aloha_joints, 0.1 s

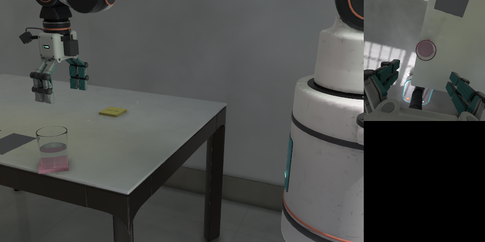R joints -5 49 137 0 90 5, 706 57 854, 0 0 -100, 0 -100 0, 120. Torso joints 108. Camera 44 857 1146, 36 -87 -34, -92 -39 1
[-0.084, 0.853, 2.394, -0.003, 1.565, 0.084, 1.00, 0.108]

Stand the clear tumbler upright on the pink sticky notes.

[-0.085, 0.839, 2.398, -0.003, 1.569, 0.084, 1.00, 0.108]
